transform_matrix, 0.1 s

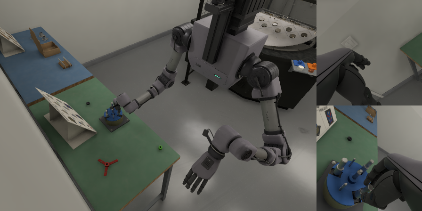R 356 -460 136, -2 -1 -100, -24 -97 1, 16, tips 15 30 125, 22 60 126, 5 62 125, -12 42 57, -28 40 52. L 440 270 409, 0 0 -100, -100 0 0, 96, tips 15 12 123, 26 -105 124, 5 -106 125, -16 -106 122, -40 -102 103. Base. Camera 825 395 1193, -49 -48 -72, -74 68 5
right matrix: 0.971 -0.240 -0.015 0.356 -0.241 -0.971 -0.012 -0.460 -0.012 0.015 -1.000 0.136; gripper: 0.016; thumb: 0.015 0.030 0.125; index: 0.022 0.060 0.126; middle: 0.005 0.062 0.125; ring: -0.012 0.042 0.057; little: -0.028 0.040 0.052
left matrix: -0.001 -1.000 -0.001 0.440 -1.000 0.001 -0.001 0.270 0.001 0.001 -1.000 0.409; gripper: 0.096; thumb: 0.015 0.012 0.123; index: 0.026 -0.105 0.124; middle: 0.005 -0.106 0.125; ring: -0.016 -0.106 0.122; little: -0.040 -0.102 0.103
base: 0.000 0.000 0.000

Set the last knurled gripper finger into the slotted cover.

right matrix: 0.974 0.226 -0.001 0.357 0.226 -0.974 -0.021 -0.459 -0.005 0.020 -1.000 0.136; gripper: 0.020; thumb: 0.015 0.029 0.125; index: 0.022 0.064 0.126; middle: 0.005 0.063 0.125; ring: -0.012 0.040 0.064; little: -0.027 0.038 0.058
left matrix: 0.000 -1.000 0.000 0.440 -1.000 0.000 -0.001 0.269 0.001 0.000 -1.000 0.410
